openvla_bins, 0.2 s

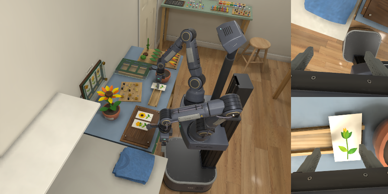R 118 -113 1867, -3 70 71, 28 -68 68, 82. L 101 257 1257, -2 69 72, 4 -72 69, 110. Base. Camera 1335, 2 -69 -72

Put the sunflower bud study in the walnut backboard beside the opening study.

132 121 136 128 128 128 189 128 128 128 128 128 128 255 128 128 128
